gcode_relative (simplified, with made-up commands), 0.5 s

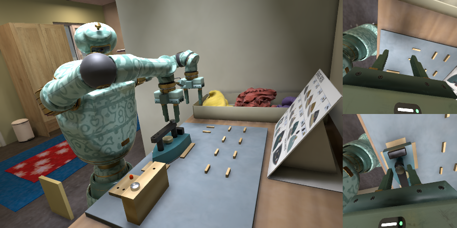R 437 8 949, 1 0 -100, 100 -3 1, 39. L 439 251 952, -1 0 -100, 100 -1 -1, 60. Base. Camera 824 -659 1226, -48 82 -31, 88 46 -13

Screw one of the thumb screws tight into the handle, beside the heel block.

T1 G91 G1 X1.2 Y0.4 Z-0.2 A-0.4 B0.3 C60.7 S38.9
